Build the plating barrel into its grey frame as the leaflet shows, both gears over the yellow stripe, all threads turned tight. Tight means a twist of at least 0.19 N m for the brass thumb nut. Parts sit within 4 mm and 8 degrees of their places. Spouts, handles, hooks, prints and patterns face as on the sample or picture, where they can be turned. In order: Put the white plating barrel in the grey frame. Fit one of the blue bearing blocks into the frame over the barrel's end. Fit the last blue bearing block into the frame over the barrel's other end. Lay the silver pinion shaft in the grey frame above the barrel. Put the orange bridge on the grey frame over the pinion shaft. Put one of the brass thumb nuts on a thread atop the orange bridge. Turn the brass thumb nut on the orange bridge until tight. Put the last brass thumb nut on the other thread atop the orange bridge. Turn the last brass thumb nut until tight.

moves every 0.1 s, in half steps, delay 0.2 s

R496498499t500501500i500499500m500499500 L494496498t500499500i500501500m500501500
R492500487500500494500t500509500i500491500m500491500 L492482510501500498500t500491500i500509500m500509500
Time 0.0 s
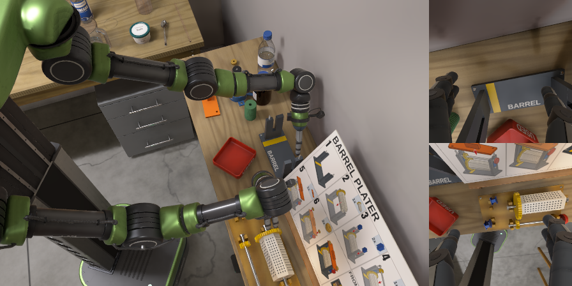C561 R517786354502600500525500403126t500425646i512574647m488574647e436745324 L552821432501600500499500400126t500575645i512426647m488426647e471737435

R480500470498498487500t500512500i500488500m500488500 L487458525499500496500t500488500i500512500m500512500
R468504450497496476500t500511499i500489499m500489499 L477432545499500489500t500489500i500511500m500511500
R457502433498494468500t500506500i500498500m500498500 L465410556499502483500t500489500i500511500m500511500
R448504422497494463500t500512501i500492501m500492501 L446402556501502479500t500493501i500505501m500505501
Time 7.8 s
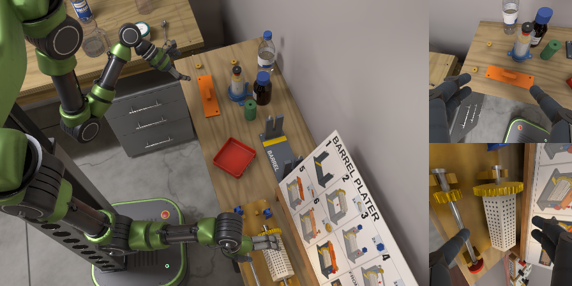C561 R515814323565576503574436522097t500442645i512557646m488557646e408780329 L449785487551579535540513409092t500556645i512446646m488446646e366780425

R500498503
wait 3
R509510502t500505500i500495500m500495500
R517522504
R525532505501502498500t500505500i500495500m500495500
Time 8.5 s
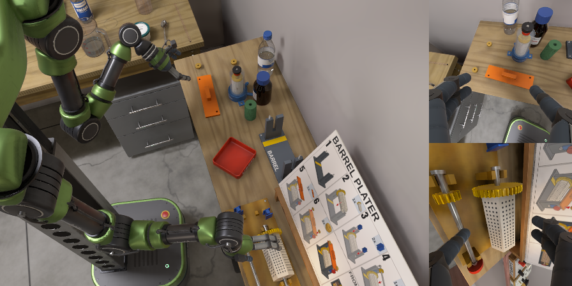C561 R515814324565576503574436522097t500442645i512557646m488557646e408780329 L449785487551579535540513409092t500556645i512446646m488446646e366780425

R527532505t500505500i500495500m500495500
R529532503t500505500i500495500m500495500
R527532502t500506500i500495500m500495500
R524530502t500505500i500495500m500495500
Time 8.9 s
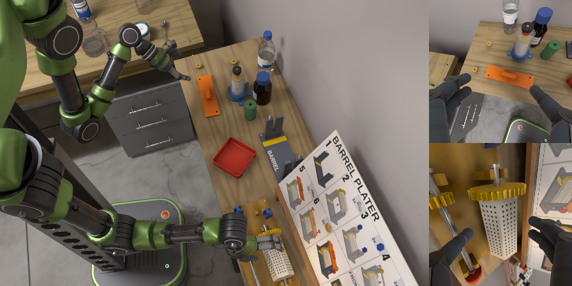C561 R519818324565576503574436521086t500448645i512551646m488551646e410779329 L449785487551579535540513409092t500556645i512446646m488446646e366780425

R520526501t500505500i500495500m500495500
R513518500t500505500i500495500m500495500
R506508499t500505500i500495500m500495500
Rt500505500i500495500m500495500
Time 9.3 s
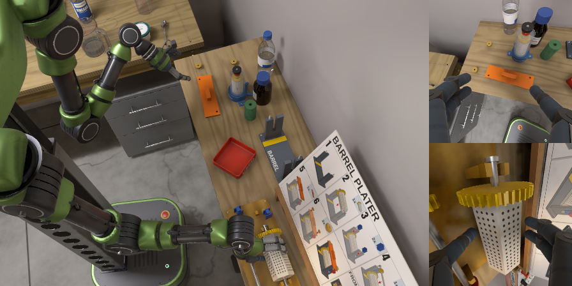C561 R524824325566575503573435521073t500455645i512545646m488545646e414779329 L449785487551579535540513409092t500556645i512446646m488446646e366780425

Rt500505500i500495500m500495500
Rt500505500i500495500m500495500
Rt500505500i500495500m500495500
Rt500500501i500495500m500495500
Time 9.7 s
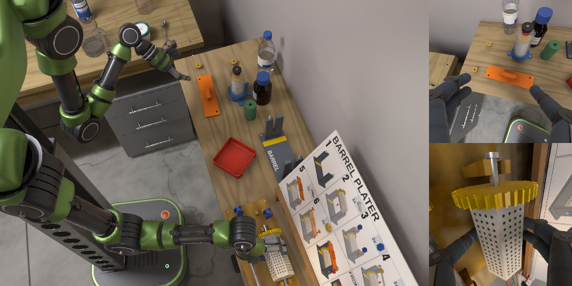C561 R525825325566575503573435521060t500461645i512539646m488539646e415778329 L449785487551579535540513409092t500556645i512446646m488446646e366780424

Rt500503500i500498500m500498500
Rt500510498i500494499m500494499
Rt500516497i500490499m500490499
Rt500517496i500489498m500489498
Ri500487498m500487498
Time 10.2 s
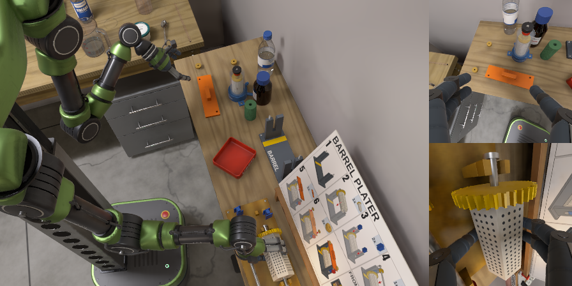C561 R525825325566575503573435521057t500463646i512536647m488537647e415778329 L449785487551579535540513409092t500556645i512446646m488446646e366780425

hold
hold
R499474502
R500448500
R500426500
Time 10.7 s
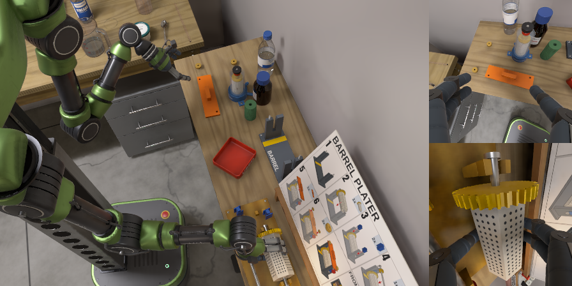C561 R525825325565576503573436521055t500464645i512536646m488537646e415778329 L449785487551579535540514409092t500556645i512446646m488446646e366780425

R498418506
R499424533501498496500
R499432567503498490500
R500446601504498485500
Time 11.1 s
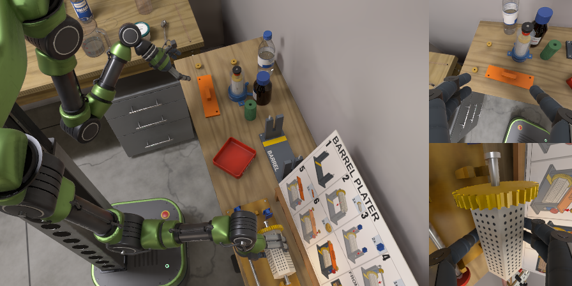C561 R525814325566575503573435521055t500464645i512536646m488537646e416778329 L449785487551579535540514410092t500556645i512446646m488446646e366780425

R499456624506500484500
R497460635506500484500
R497462638507502485500
R497462638506502487500
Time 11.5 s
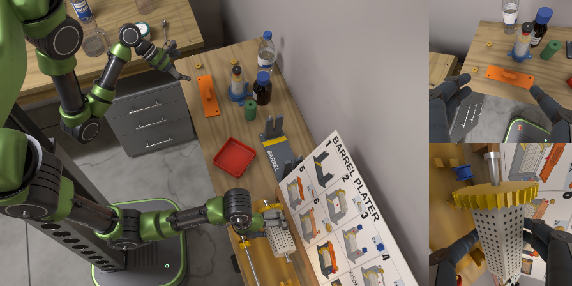C561 R525805342571570505568430520055t500464645i512536646m488537646e415778333 L449785487551579535540514410092t500556645i512446646m488446646e366780424

R497462638506502489500
R496460640505502491500
R495458638505504491500
R495458638505504494500
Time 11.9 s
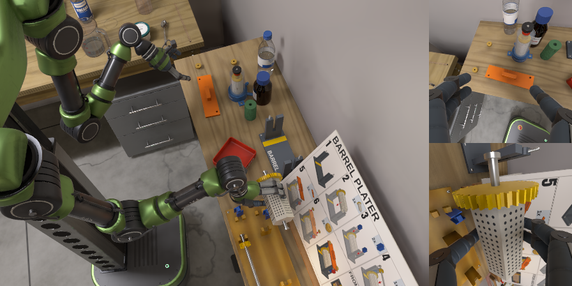C561 R525799365576565506563424517055t500464645i512536646m488537646e416778338 L449785487551579535540514410092t500556645i512446646m488446646e366780424

R495458638505504494500
R497460638503504497500
R502464639503504500500
R513474638501502506500
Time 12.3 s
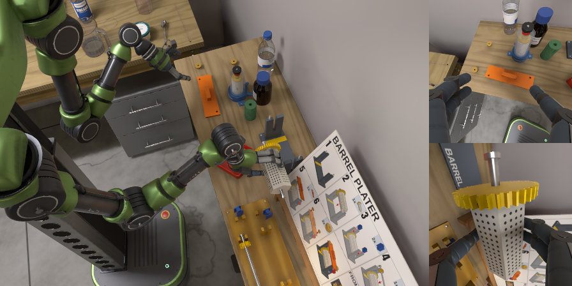C561 R525792388579561505560421514055t500464645i512536646m488537646e420775347 L449785488551579535540514410092t500556645i512446646m488446646e366780424

R528488632497498513500
R550514612492494522500
R563536584489490529500
R557552547491490526500
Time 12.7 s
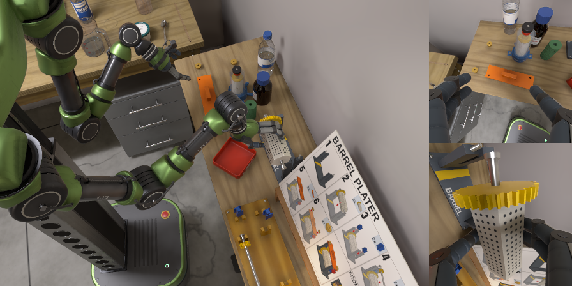C561 R528789411576565504564424514055t500464645i512536646m488537646e429767360 L449785488551579535540513410092t500556645i512446646m488446646e366780424

R539554519493492521500
R517540501
R504518495499496504500
hold
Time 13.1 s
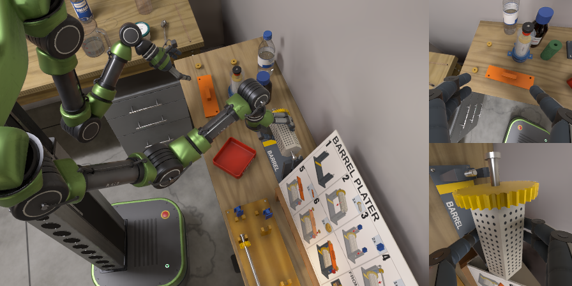C561 R537797420566575503573435521055t500465645i512536646m488537646e443754370 L449786488551579534540513409092t500556645i512446646m488446646e366780424

hold
hold
hold
hold
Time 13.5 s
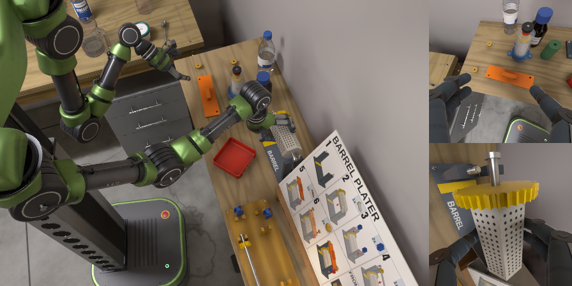C561 R537799420565576503573436522055t500465645i512536646m488537646e444753371 L449785488551579534540513409092t500556645i512446646m488446646e366780424

hold
R498498496
hold
R498498496
hold
